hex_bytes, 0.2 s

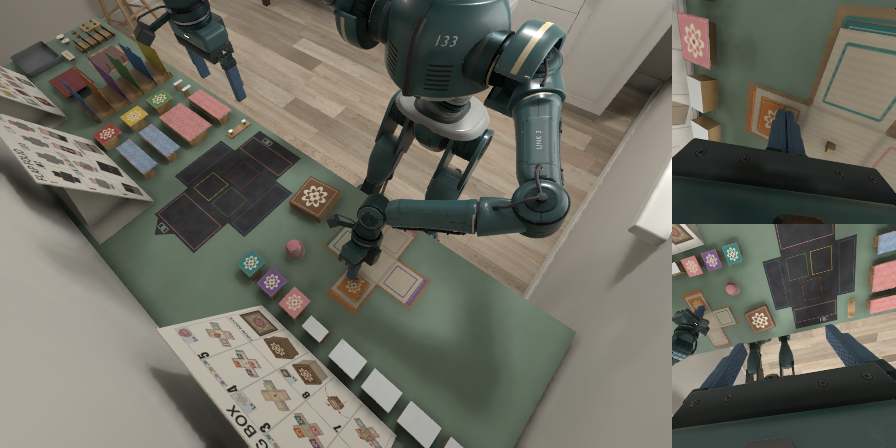R -268 424 583, 0 100 0, -74 0 67, 110. L -23 799 308, -27 91 -31, 59 41 69, 0. Base. Camera 1643, -7 87 49, 100 8 0

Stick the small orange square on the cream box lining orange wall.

8008008008008008000008067EF80F7A77F6802E38800800800
